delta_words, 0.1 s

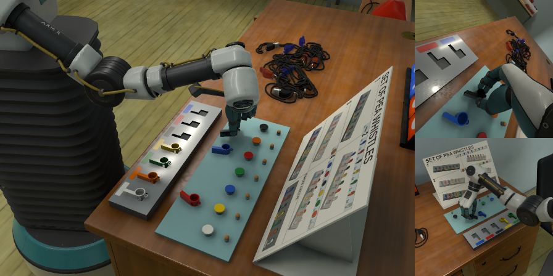R 72 656 786, 0 100 0, 14 0 99, 17, tips 15 31 124, 24 63 126, 7 62 126, -10 40 62, -21 39 56. Camera 701, 0 66 75, 100 0 0

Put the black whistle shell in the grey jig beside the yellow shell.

R left 30 up 17 near 4 cw 7 close 15t501508498i499496499m500495498r500500497l500501498
